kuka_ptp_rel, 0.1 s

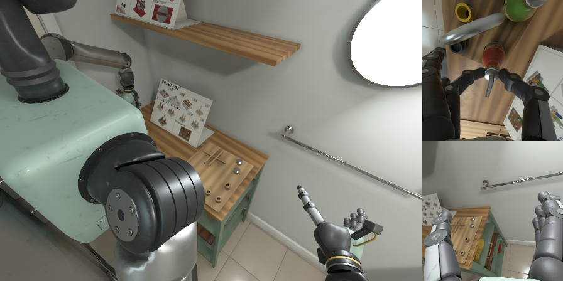R joints -30 25 67 125 -69 13 155, 408 -463 393, 91 35 -21, 30 -92 -25, 126, tips 0 -75 145, 23 74 147, 0 74 147, -23 74 147. L joints 91 68 -119 73 -66 8 -74, 464 580 153, -5 1 -100, 99 16 -5, 17, tips 0 17 144, 23 -78 146, 0 -17 146, -23 -77 145. Torso joints 880. Base. Camera 4 -382 851, 58 45 -68, 64 -76 4

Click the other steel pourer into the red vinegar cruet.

R: PTP_REL {A1 -0.03, A2 -0.02, A3 0.05, A4 -0.01, A5 -0.02, A6 0.06, A7 -0.02}
L: PTP_REL {A1 0.18, A2 0.12, A3 0.04, A4 0.06, A5 -0.19, A6 -0.03, A7 -0.10}
L: GRIP(2.1)
